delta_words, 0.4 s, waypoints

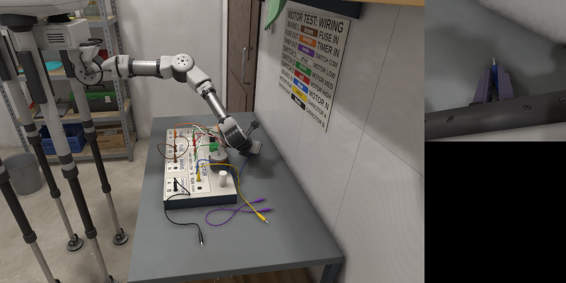R 173 619 1000, 42 65 64, 84 -2 -54, 10. Base. Camera 636, -1 50 87, 100 1 0

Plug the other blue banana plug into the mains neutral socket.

R up 6 close 10 B500500500
